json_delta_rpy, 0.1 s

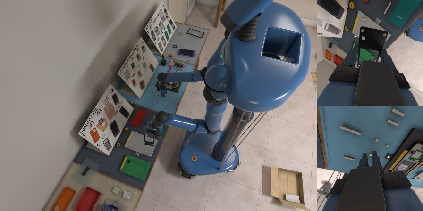R 474 -75 36, 0 0 -100, 50 -86 0, 17. L 401 333 197, 34 12 -93, -88 -32 -36, 67. Base. Camera 75 854 1518, 23 -47 -85, -93 -37 -4

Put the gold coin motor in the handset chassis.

{"right": {"position": {"x": 0.0, "y": 0.0, "z": -2.1}}, "left": {"grip": 0.62}}
